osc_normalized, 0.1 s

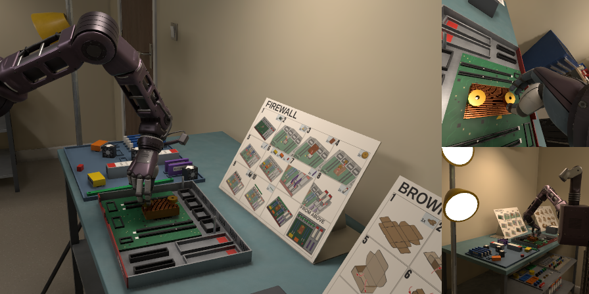R 283 -468 67, -1 0 -100, -88 -47 1, 24, tips 9 21 104, 21 58 106, 5 58 105, -8 36 47, -18 35 43. Base. Camera -354 -1190 554, 74 58 -34, 63 -78 4

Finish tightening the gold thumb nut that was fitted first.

[-0.003, 0.000, 0.053, 0.000, 0.000, 0.000, 0.93, 0.004, 0.042, -0.016, -0.004, -0.020, -0.007, 0.000, -0.019, -0.007, 0.000, 0.001, -0.015, 0.000, 0.001, -0.012, 0.000, 0.000, 0.000]
